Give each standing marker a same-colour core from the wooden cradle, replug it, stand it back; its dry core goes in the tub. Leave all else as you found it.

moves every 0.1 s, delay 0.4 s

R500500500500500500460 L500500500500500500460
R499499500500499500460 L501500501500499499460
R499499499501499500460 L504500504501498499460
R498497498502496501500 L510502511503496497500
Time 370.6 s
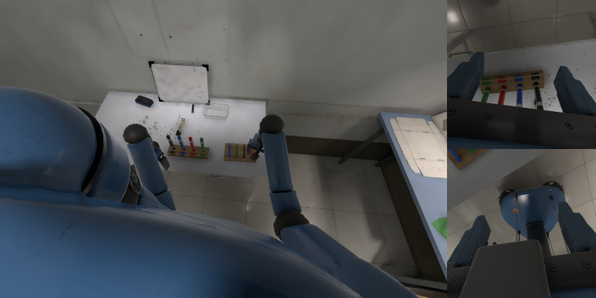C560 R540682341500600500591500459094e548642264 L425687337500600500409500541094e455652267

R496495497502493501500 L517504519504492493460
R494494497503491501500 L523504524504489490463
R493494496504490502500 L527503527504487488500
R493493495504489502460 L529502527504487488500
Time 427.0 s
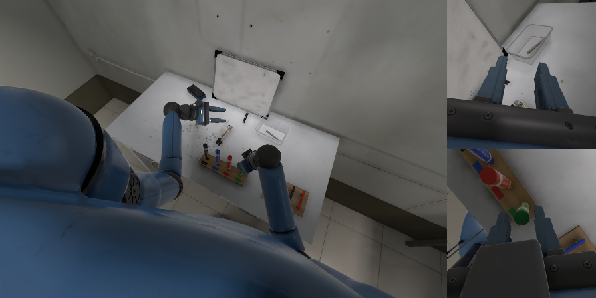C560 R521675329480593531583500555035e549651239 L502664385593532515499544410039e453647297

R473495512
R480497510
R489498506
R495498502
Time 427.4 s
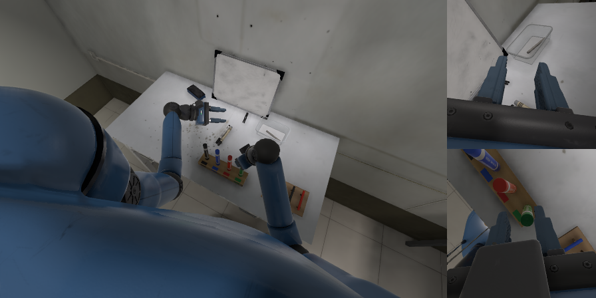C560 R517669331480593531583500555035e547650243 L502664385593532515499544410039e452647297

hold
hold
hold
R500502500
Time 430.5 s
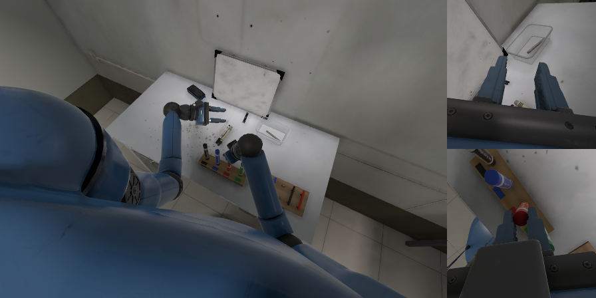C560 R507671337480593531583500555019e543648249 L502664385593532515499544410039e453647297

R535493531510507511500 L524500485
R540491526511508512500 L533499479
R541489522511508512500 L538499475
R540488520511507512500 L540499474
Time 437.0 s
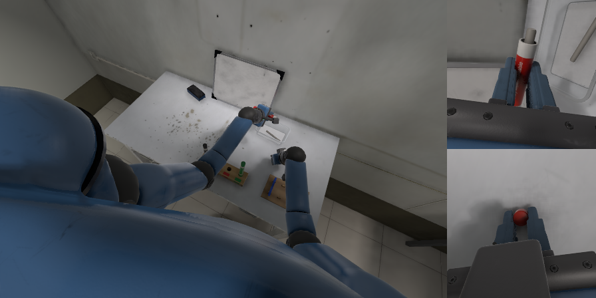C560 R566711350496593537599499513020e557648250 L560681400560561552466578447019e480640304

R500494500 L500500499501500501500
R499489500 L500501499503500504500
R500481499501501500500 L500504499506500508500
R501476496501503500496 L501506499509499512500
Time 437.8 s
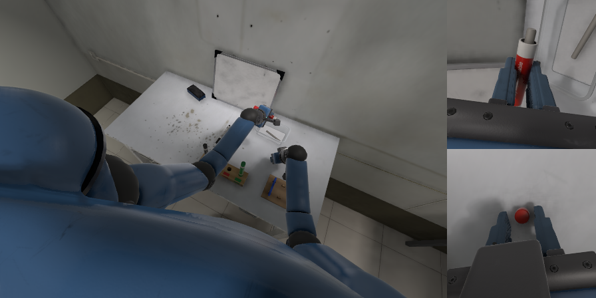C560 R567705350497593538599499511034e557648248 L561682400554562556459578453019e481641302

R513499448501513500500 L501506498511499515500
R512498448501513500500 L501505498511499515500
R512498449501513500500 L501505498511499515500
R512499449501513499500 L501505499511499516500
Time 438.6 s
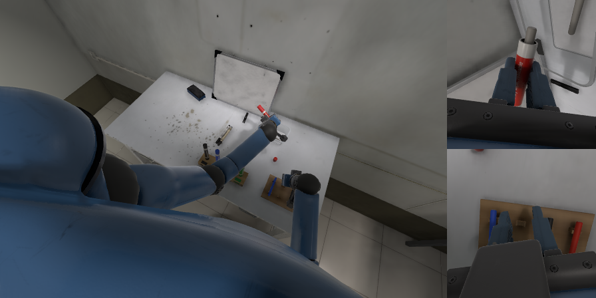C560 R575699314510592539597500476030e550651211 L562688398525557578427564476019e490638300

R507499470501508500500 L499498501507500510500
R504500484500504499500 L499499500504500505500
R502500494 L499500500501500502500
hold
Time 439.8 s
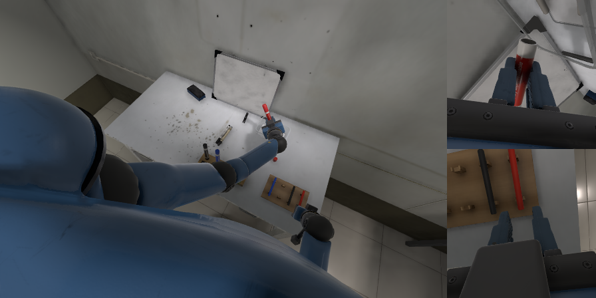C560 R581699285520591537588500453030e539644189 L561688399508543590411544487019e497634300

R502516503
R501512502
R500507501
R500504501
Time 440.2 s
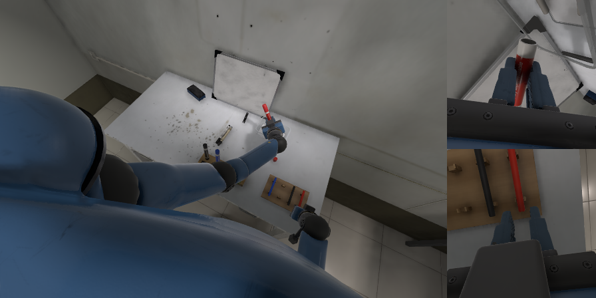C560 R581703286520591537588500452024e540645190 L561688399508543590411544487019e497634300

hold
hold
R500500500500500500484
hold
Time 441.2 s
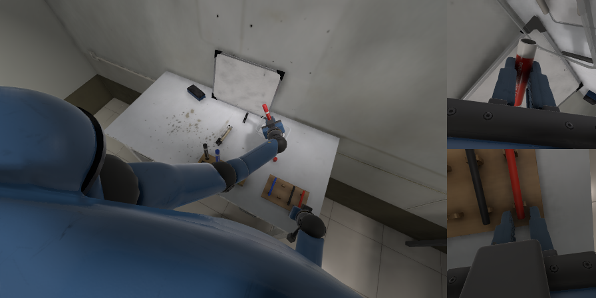C560 R581710287520591537588500452011e540646192 L561688399508543590411544487019e497634300

R500495499 L498498502
R500489499 L496496504
R500480501500499500500 L492492507500500499500
R500471503499497500500 L488489510499501498500
R499470511499493500500 L489490508496502494500
R499474520498488500500 L494492500493504490500
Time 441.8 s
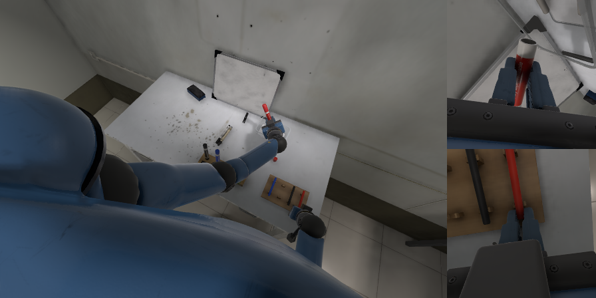C560 R581709287520591537588500452009e540646192 L561688399508543590411544487019e497634300

R499478529497484500500 L499491483491505487500
R499481536497481500500 L503489467490505486500
R499482538496481500500 L505488459490506486500
R499481537496481500500 L505487460490506485500
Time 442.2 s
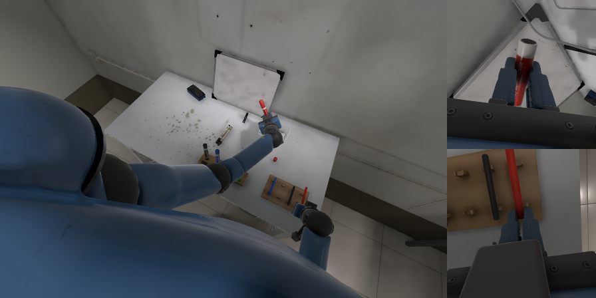C560 R581697290517591537591499459009e542647196 L557684402513547587414549487019e490639299

R498481537497481500500 L504491472489506485500
R498481538497481500500 L504496486489506485500
R499482538497481500500 L504500495489506485500
R500482538497482500500 L503501497489506485500
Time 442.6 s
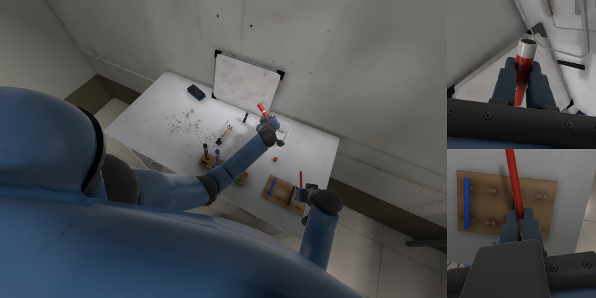C560 R581689304508593536598498483009e547651210 L558679390529554579423562486019e481645291

R499482537497482500500 L503500498490506485500
R499481536497481500500 L503499498490506485500
R498482536497482500500 L503499497489506485500
R496485536497483500500 L503499497489506485500
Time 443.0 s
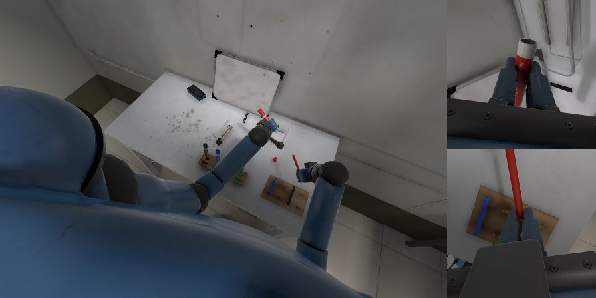C560 R581681321498595533599498512009e556652231 L559677382548557566437575481019e474648287

R494490530498488500500 L503499497490506486500
R494495522499493500500 L503498497491506487500
R495499512 L502498498493504491500
R497500504500499500500 L501498499496502495500
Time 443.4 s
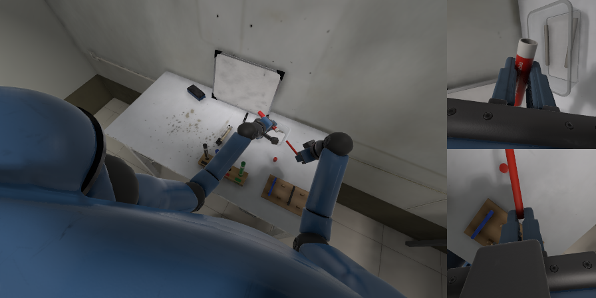C560 R581673337490596526592499539009e562647252 L561677381566554552453584472019e471648289

hold
L500499499
L500500499500500500500
L499500500
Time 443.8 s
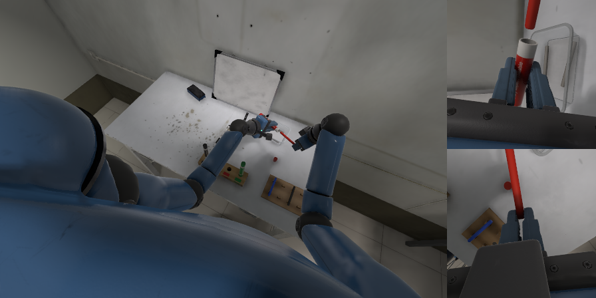C560 R578671347486597522586500551009e565642262 L562676380580547539467587463019e470647291

hold
R500499500
hold
hold
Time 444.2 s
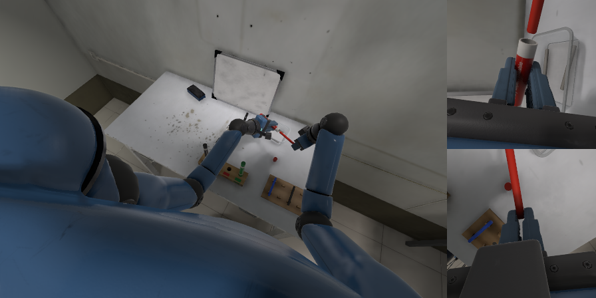C560 R578671347486597522586500551009e564642263 L562676380580546538468587463019e470647291

R500499500
hold
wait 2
R499500501
R498500502
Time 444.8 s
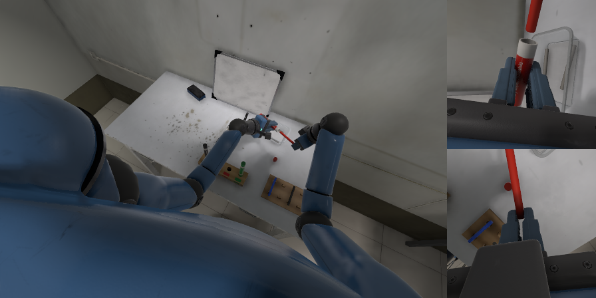C560 R578670347486597522586500551009e565642263 L561676380580546538468587463019e470647291

R496501506
R493502510
R490503515
R488503518
R487504521
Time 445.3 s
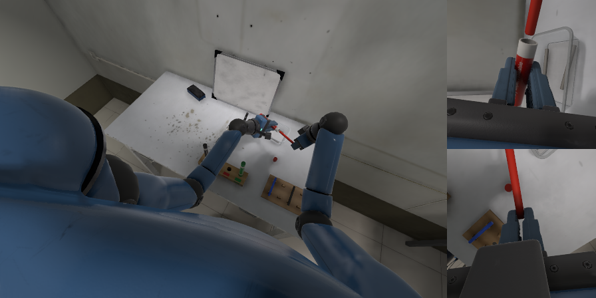C560 R577671348486597522586500551009e564642263 L561676380580546538468587463019e470647291

R486504522
R486504522
R488503520
R491502514
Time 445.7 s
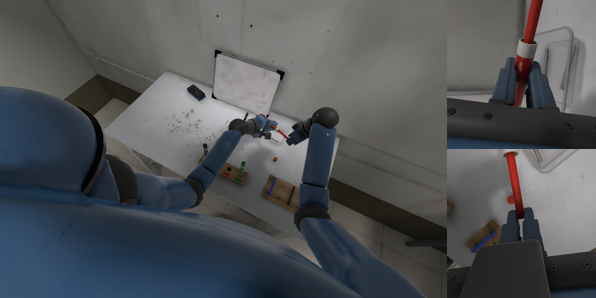C560 R572672357486597522586500551009e563639269 L562676380580546538468587463019e470647291

R495501508500500500517
R498500503
hold
hold
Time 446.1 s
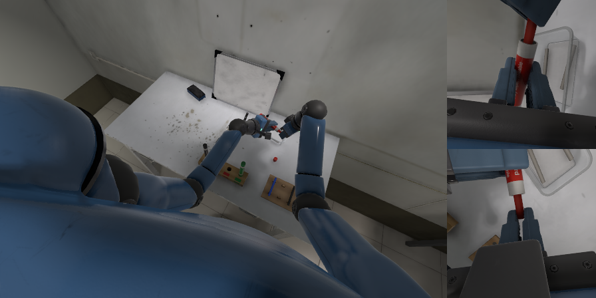C560 R568674365486597522586500551009e562635274 L562676380580546538468587463019e470647291

hold
hold
hold
hold
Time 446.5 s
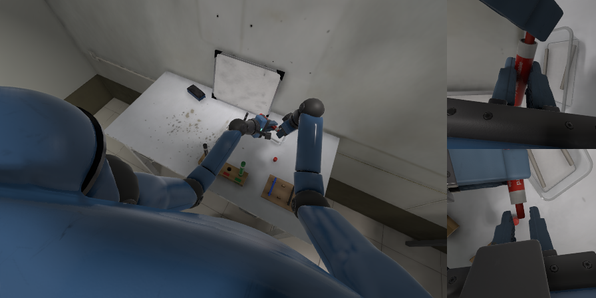C560 R567674366486597522586501551026e562634276 L561676380580546538468587463019e470647291

R502499496500500500508
R505498491
R512496481500501500500
R516495473501502500500 L501500499499500499500
R513502474502506500500 L501499498496499497500
R506513479503511501500 L499499498492499496500
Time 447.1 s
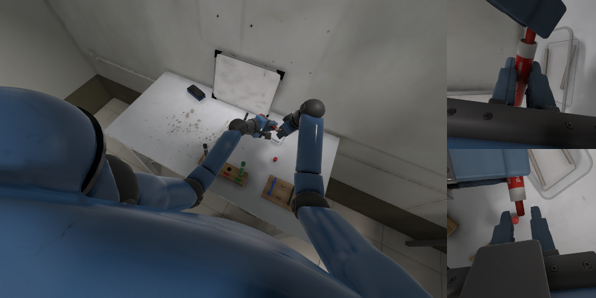C560 R568674364486597522586500551026e562635275 L562676380580546538468587463019e470647291

R498529486504514501500 L494498496487499494500
R491542491504516501500 L490495494484499492500
R487547493504516502500 L485493492484498491500
R487544493504515502500 L481491490484498491500
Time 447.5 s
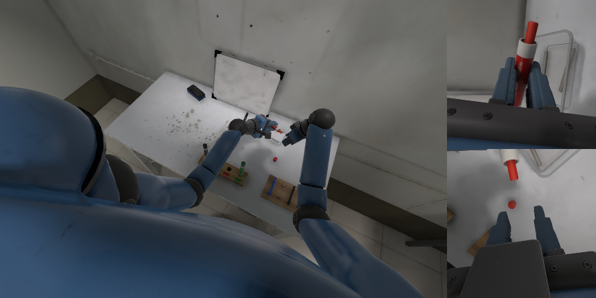C560 R573675354488596526590500543034e562642264 L561676380581546536471586457019e470647292

R490534493504512501500 L479491489483498491500
R494522495503508501500 L480491489483499492500
R497511498 L480490489484499492500
R499504500500501500500 L480491489484498491500
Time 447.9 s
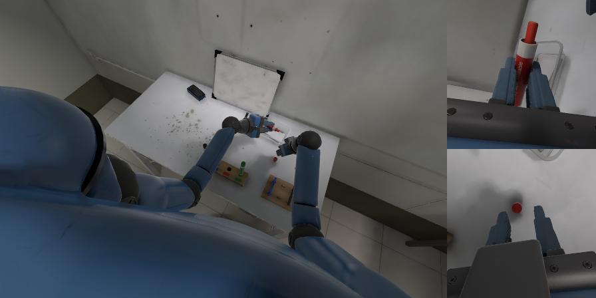C560 R569693350492594533597500523034e559646254 L556674377586543528481577439019e468648291

L481492490484498491500
L482492491486499492500
L488493494490499495500
L494496497495500497500
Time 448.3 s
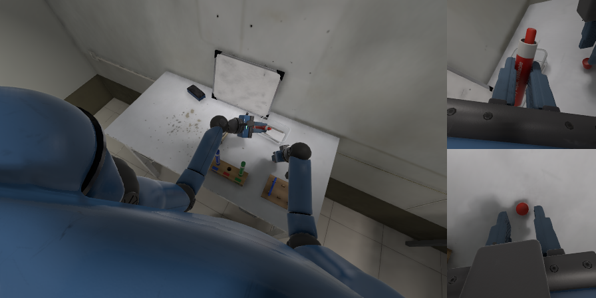C560 R566701349495593537599500513034e557648249 L547670372590539520492560421019e463649288

L497499499498500499500
hold
hold
hold
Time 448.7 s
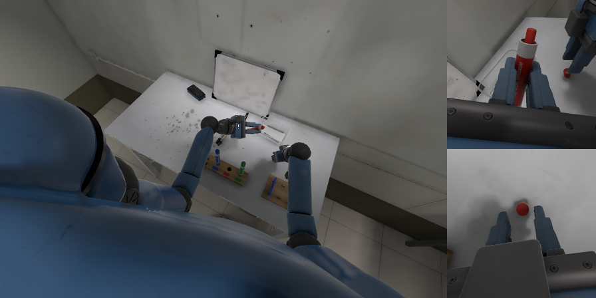C560 R566701349495593537599500513034e557648249 L541667369593533515499545411019e460650284

R500501500
R501504500
R501509501
R500514502
R499517503
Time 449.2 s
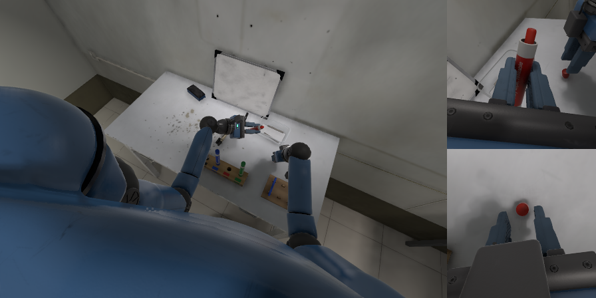C560 R566701349495593537599500513034e557648249 L540667369593532515499544410019e460650284

R499516503
R500511502
R500505501
hold
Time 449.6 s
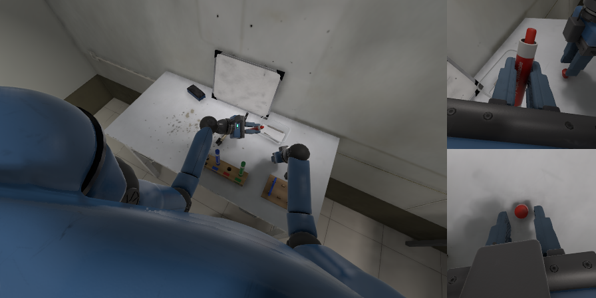C560 R567705350495593536599500513034e557648249 L540667369593532515499544410019e460650284

R500500500
R500500500500500500466
hold
hold
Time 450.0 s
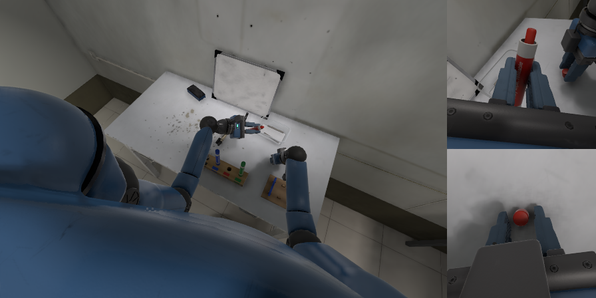C560 R567710350495593536599500513034e557648250 L540667369593532515499544410019e460650284

hold
hold
hold
hold
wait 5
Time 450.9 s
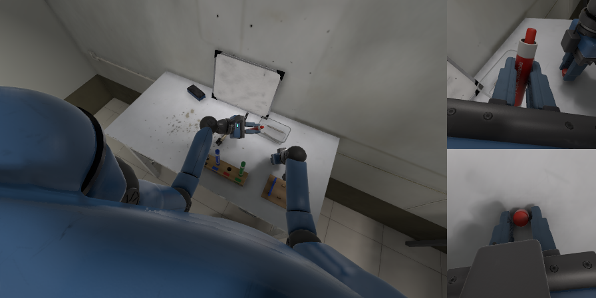C560 R567710351495593536599500513019e557648251 L540667369593532515499544410019e460650284

R500496500
R499491500501500500500
R497480501503499502500
R495468503505498504500
R491457506509497507500
R487451507513495509500
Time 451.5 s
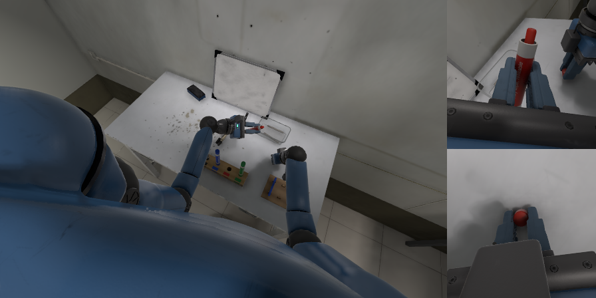C560 R566709351495593537599500513019e557648250 L540667369593532515499544410019e460650284

R486448507514494510500
R485446508515494511500
R485445508515495512500
R485446508514495511500
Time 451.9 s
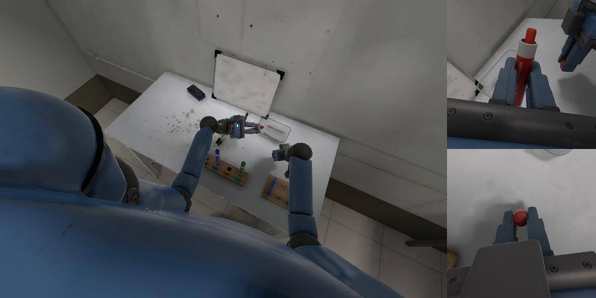C560 R563694352487588546598506517019e557649246 L540667369593532515499544410019e460650284

R482449508513495510500
R479456509511496508500
R476468509507497505500
R475480507
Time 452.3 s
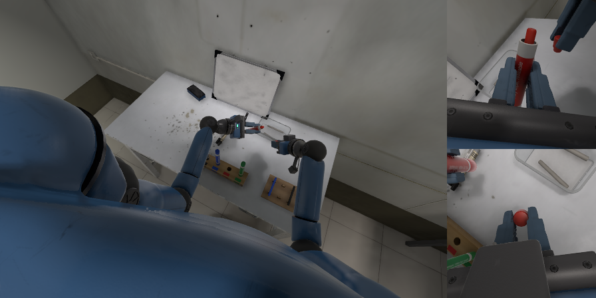C560 R558673355472574561595515526019e557649244 L540667369593532515499544410019e460650284

R481490505
R490495503
R497497501
R499499500
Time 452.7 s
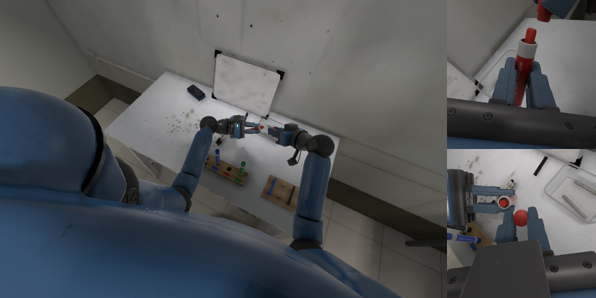C560 R549654359460560569591521534019e557649246 L540667369593532515499544410019e460650284

hold
hold
hold
hold
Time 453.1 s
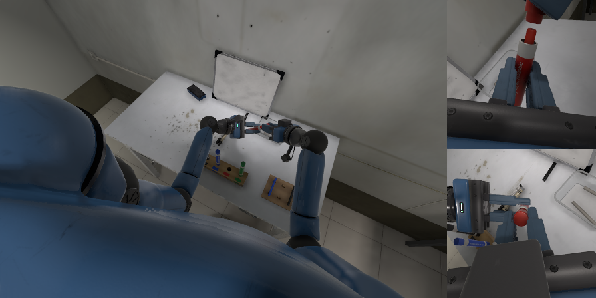C560 R544651361460560569591521535019e557649248 L540667369593532515499544410019e460650284

hold
hold
R500500500
hold
R500500500
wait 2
R500501500
R499503501
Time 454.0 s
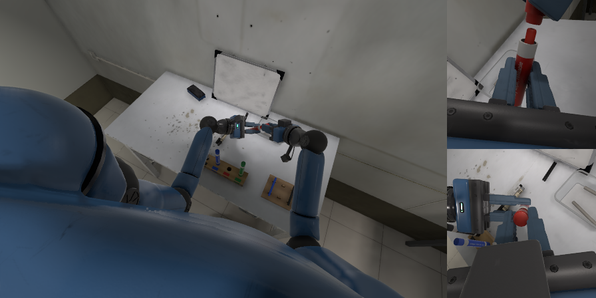C560 R543651361460560569591521535019e556649248 L540667369593532515499544410019e460650284

R498505502
R497506503
R496507503
R496507504
R497507504
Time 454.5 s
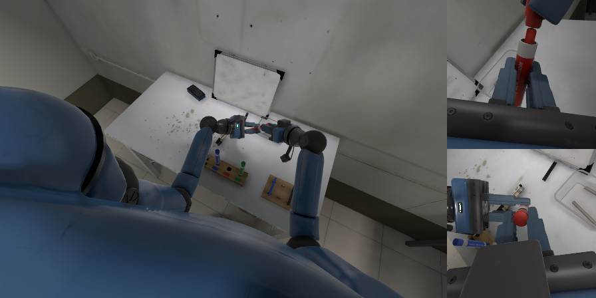C560 R543652361460560569591521535019e556649248 L540667369593532515499544410019e460650284

R498506502
R499503501
hold
hold
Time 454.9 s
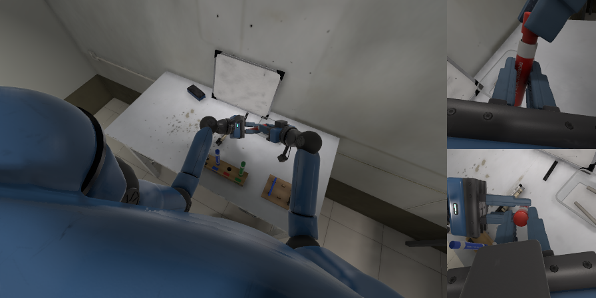C560 R542656363460560569591521535019e556648248 L540667369593532515499544410019e460650284

R499501500 L501499499
R499502501 L501498499
R498504502 L502496498
R498505502 L502494497
R497506502 L503493496
hold
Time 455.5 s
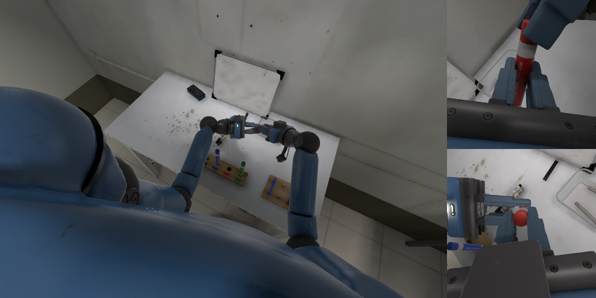C560 R541657364460559570591521535019e556649248 L540667369593533515499544410019e460650284

R498505502499500500500 L503495497
R499504501 L502497499
R499502501 L501499500
R499500500 L500500500
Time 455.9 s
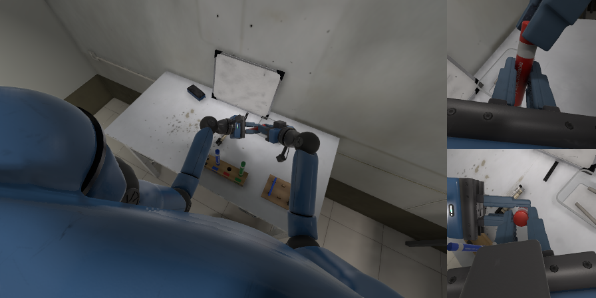C560 R541657364459559570591522535019e556649248 L540667369593534516499544410019e460650284

hold
hold
R500499499 L500500500500500500520
hold
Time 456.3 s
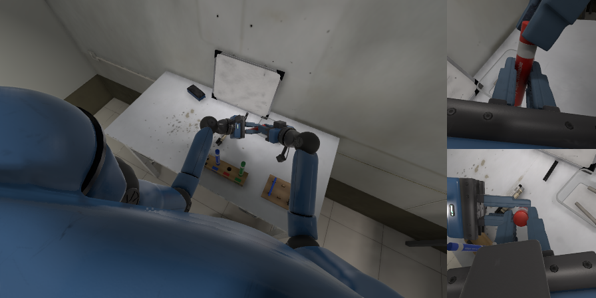C560 R541657364460559570591521535019e556649248 L540667369593533515499544410019e460650284

hold
hold
hold
hold
R500500500 L499499499
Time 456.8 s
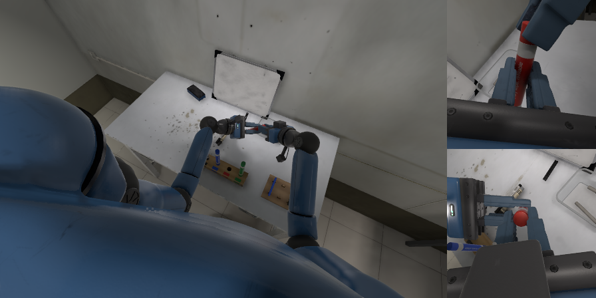C560 R541657363460560569591522535019e556649248 L540667369593533515499544410033e460650284

L495498499
L489496498
L480493497
R497500498499499499500 L473491499
R487503493497498496500 L469494506
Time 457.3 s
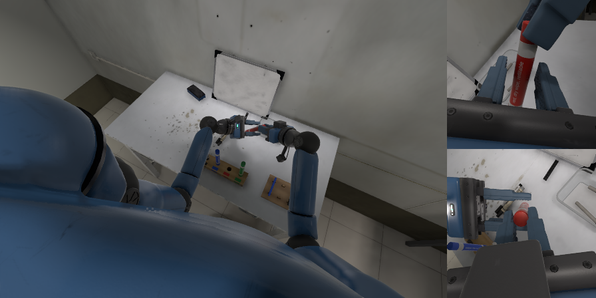C560 R541657364459559569591522535019e556648248 L539667369593533515499544410039e460650284

R476506488495496493500 L467498515
R465510482492494491500 L462499523
R458513479489492488500 L457500527
R457513477488492487500 L455500528
